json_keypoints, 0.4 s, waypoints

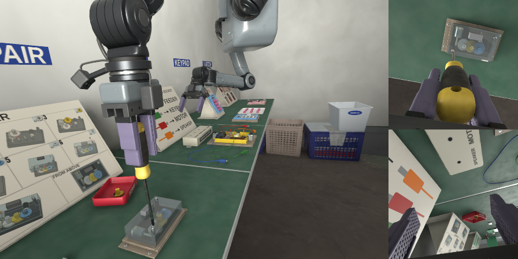R 291 49 160, 35 51 -79, -82 58 0, 94. L 392 699 195, 0 0 -100, -41 -91 0, 36. Base. Camera 309 1042 320, -3 -97 -25, -100 5 -7
{"right": {"points": [248.8, -11.7, 254.6, 337.9, 16.1, 160.0, 244.7, 81.9, 160.4]}, "left": {"points": [391.8, 698.7, 315.5, 380.1, 673.4, 195.5, 403.1, 724.1, 195.4]}, "base": [0.0, 0.0, 0.000]}

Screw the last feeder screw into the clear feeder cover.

{"right": {"points": [248.8, -11.6, 254.5, 337.9, 16.2, 159.9, 244.7, 81.9, 160.3]}, "left": {"points": [391.4, 698.8, 316.3, 396.0, 689.7, 196.3, 386.6, 707.4, 196.3]}, "base": [0.0, -0.1, 0.000]}
